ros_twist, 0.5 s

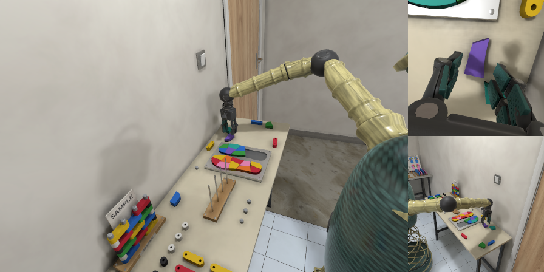R 820 -434 61, -1 0 -100, 100 -5 -1, 54. Base. Camera 209 487 730, 57 -63 -53, -79 -61 -12

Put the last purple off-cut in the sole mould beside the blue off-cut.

twist: {linear: {x: 0.002, y: 0.000, z: -0.050}, angular: {x: 0.00, y: 0.00, z: 0.00}}
gripper: {position: 0.031}
cmd_vel: {linear: {x: 0.000, y: 0.000}, angular: {z: 0.000}}
